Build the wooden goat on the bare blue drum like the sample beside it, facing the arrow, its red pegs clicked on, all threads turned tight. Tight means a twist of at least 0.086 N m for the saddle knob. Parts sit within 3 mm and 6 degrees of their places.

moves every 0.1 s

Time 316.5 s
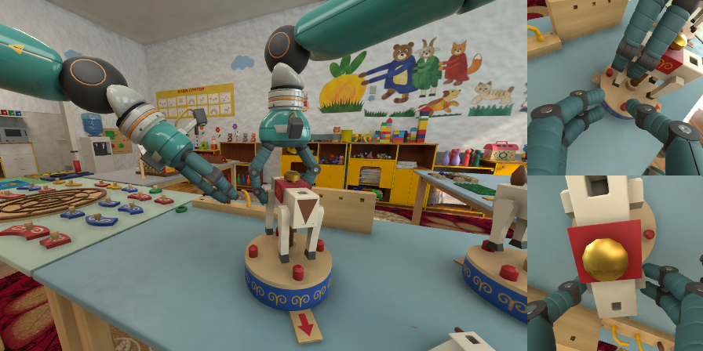C512 R506524332499600501401499487058t500462645i512538646m488537646e568452291 L481522328570569517544477413022t500520645i512481646m488481647e378462280 E506512

Rt500495500i500505500m500505500
Rt500491500i500508500m500509500
hold
hold
hold
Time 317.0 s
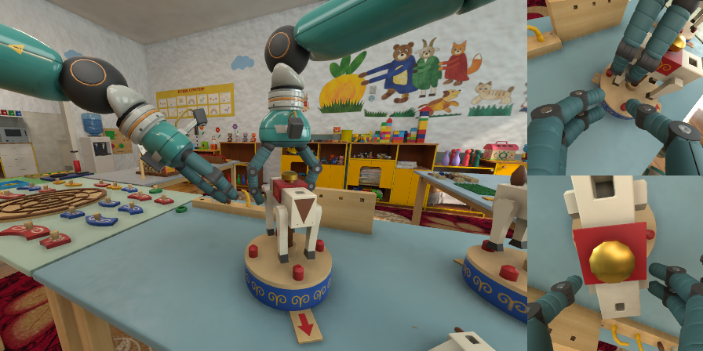C512 R506524332499600501401499487076t500453645i512546646m488546646e568452291 L481522328570569517544477413022t500520645i512481646m488481647e378462280 E506512

R500498500t500498500i500502500m500502500
R500489499
R500481497
R502483487
R504490475e514487494
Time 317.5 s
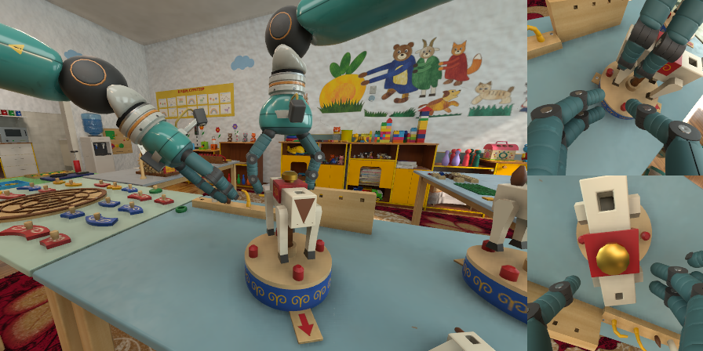C512 R506518329499600501401499487079t500451645i512548646m488548646e570449289 L481522328570569517544477413022t500520645i512481646m488481647e378462280 E506512

R505496469e516487493
R504499468e515491494
R504501470e513495495
R504500475e509495496
R502499486
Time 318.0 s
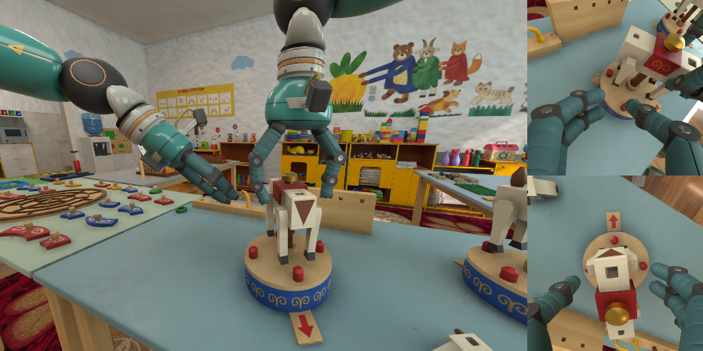C512 R508518313499600501401499487079t500451645i512548646m488548646e578444286 L481522328570569517544477413022t500520645i512481646m488481647e378462280 E506512

hold
hold
hold
R501507500499498500500
R501513501500496500500
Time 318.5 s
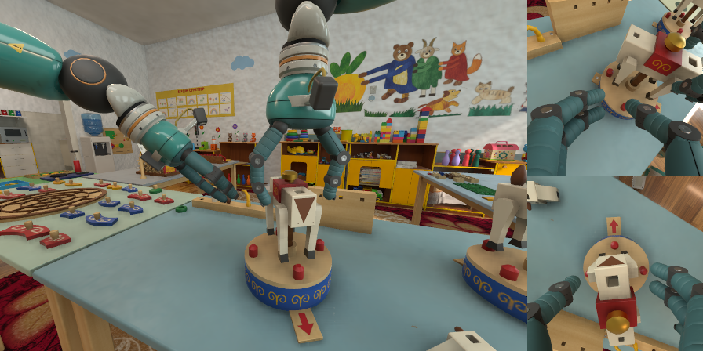C512 R513520314499600500401499485079t500451645i512548646m488548646e583445289 L486523330570569518545477414022t500520645i512481646m488481647e383463281 E506512

R501516501500495500500
R501514500500495500500
R501509500
hold
hold
R500500500t500505500i500495500m500495500
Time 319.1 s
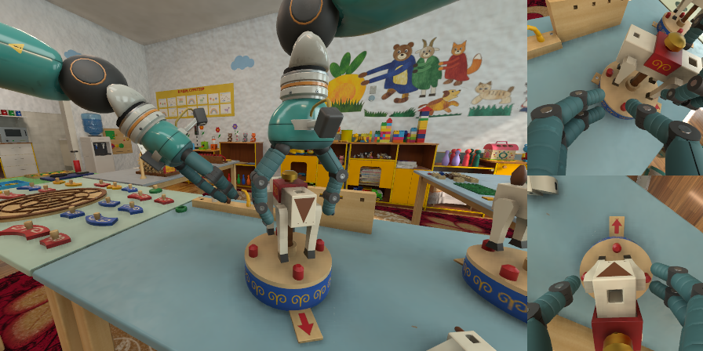C512 R514526314499600500402499479079t500451645i512548646m488548646e583449290 L486523330570569518545477414022t500520645i512481646m488481647e383463281 E506512

Rt500513500i500487500m500487500
Rt500508500i500493500m500493500
Rt500504500i500497500
Rt500502500i500497500m500497500
Ri500498500m500498500
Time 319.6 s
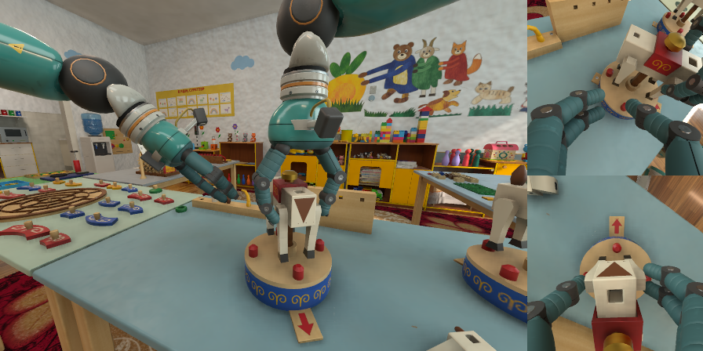C512 R514526314499600500402499479061t500460645i512539646m488539646e583449290 L486523330570569518545477414022t500520645i512481646m488481647e383463281 E506512

Rt500504500i500496500m500496500
Rt500501500i500499500m500499500
Rt500504500i500497500m500497500
Ri500497500m500497500
Rt500505500i500496500m500496500
Rm500496500
Ri500496500m500496500
R499500500500502500500
R498500500500505500500t500505499
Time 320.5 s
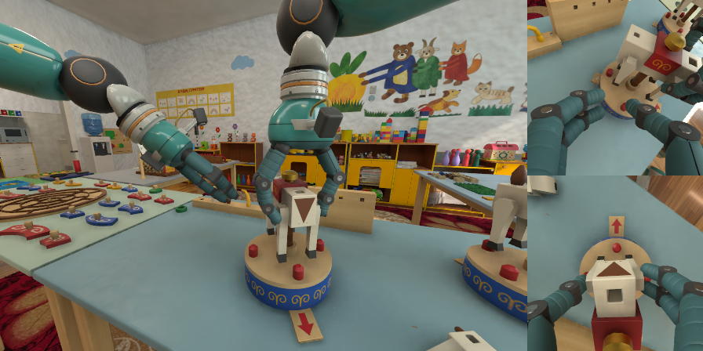C512 R514526314499600500402499480056t500463646i512536647m488536647e583449290 L486523330570569518545477414022t500520645i512481646m488481647e383463281 E506512

R498500500500506500500
R498500500500505500500
hold
R500500500500501500500t500503500i500497500m500497500
Rt500501500i500499500m500499500
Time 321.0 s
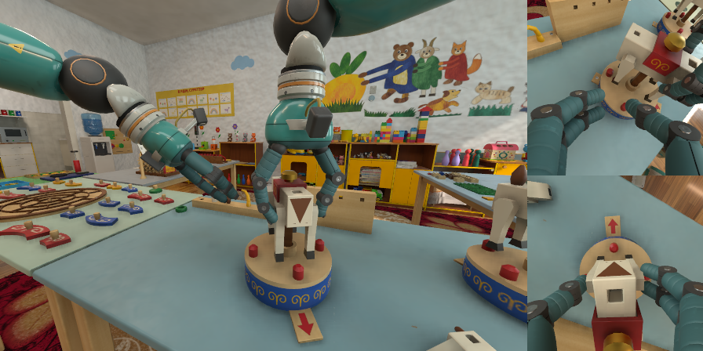C512 R513526314499600500401499487057t500463646i512537647m488537647e582449290 L486523330570569518545477414022t500520645i512481646m488481647e383463281 E506512

Rt500499500i500501500m500501500
Rt500498500i500502500m500502500
Rt500497500i500504500m500504500
Rt500496500i500505500m500505500
Rt500491500i500509500m500509500
hold
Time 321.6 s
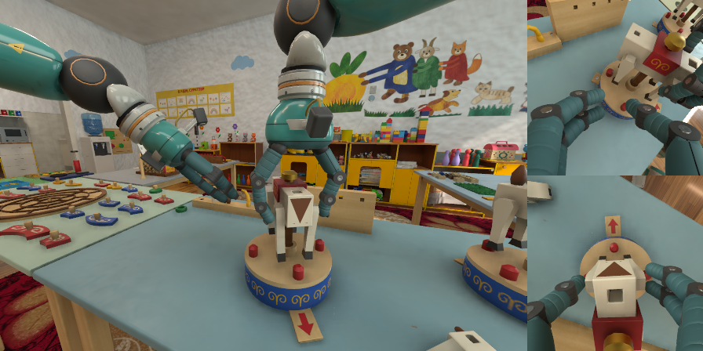C512 R513526314499600500401499487071t500456646i512544647m488544647e582449290 L486523330570569518545477414022t500520645i512481646m488481647e383463281 E506512

hold
hold
R500499500t500498500i500502500m500502500
R500493500
R500485500
R500483500e499489497
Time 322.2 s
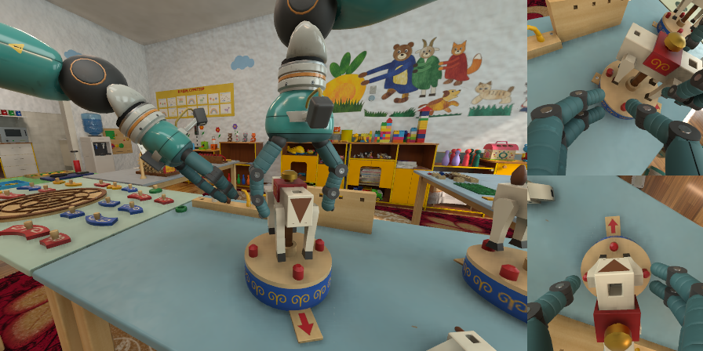C512 R513522314499600500401499487079t500451646i512548647m488548647e583447289 L486523330570569518545477414022t500520645i512481646m488481647e383463281 E506512

R500485500
R500491500
hold
hold
hold
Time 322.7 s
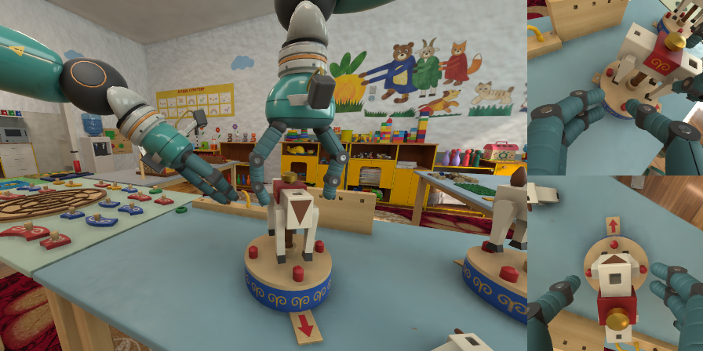C512 R508517312499600500401499488080t500451646i512548647m488548647e578444286 L481522328570569517544477413022t500520645i512481646m488481647e378462280 E506512

R501490498 L499498501498492504500
R503479496 L498497502496483509500
R505474494 L499495502495478511500
R505474494 L499495503494475512500
R504475495e504484492 L498494506492472512500
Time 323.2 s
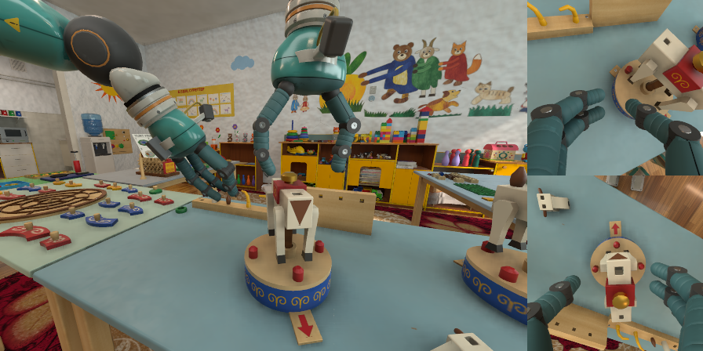C512 R510505309499600501401499488080t500451646i512548647m488548647e580439283 L480521330547582532575481437022t500520645i512481646m488481647e383456284 E506512

R504479496e503486493 L497493507490469512500
R503485497 L497493507488467512500e530486521
L498494507486466511500e534486521
L497494507484466509500
L496494507484467507500
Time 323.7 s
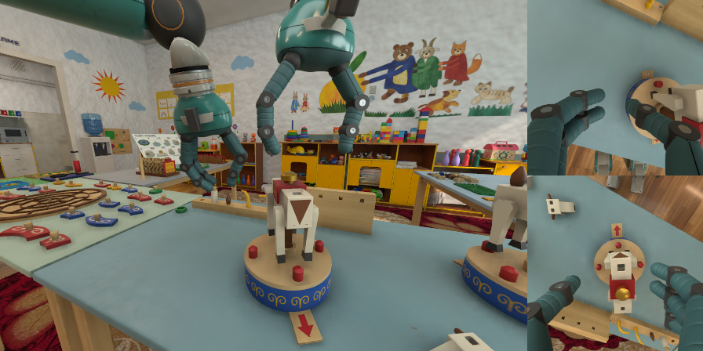C512 R511500308499600500401499488080t500451646i512548647m488548647e581434281 L478517333510596526599490498022t500520645i512481646m488481647e399450294 E506512

L496494507484468504500
L496494507484469502500
L497495507486473501500
L498497505489479500500
L498498503493487500500
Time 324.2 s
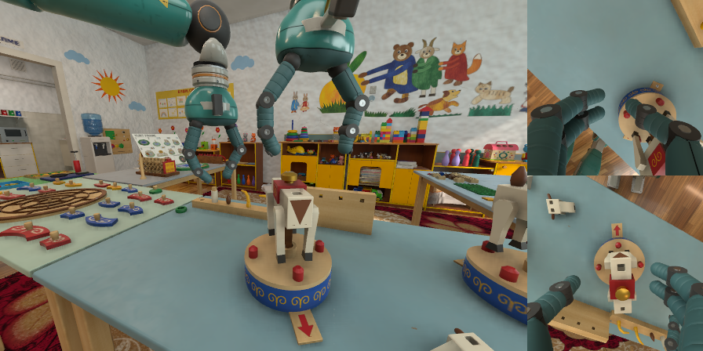C512 R511500308499600500401499488080t500451646i512548647m488548647e581434281 L476515336501600502588498548022t500520645i512481646m488481647e409449299 E506512

L499499501497495500500
hold
hold
B500501499
B502504492
B506509478
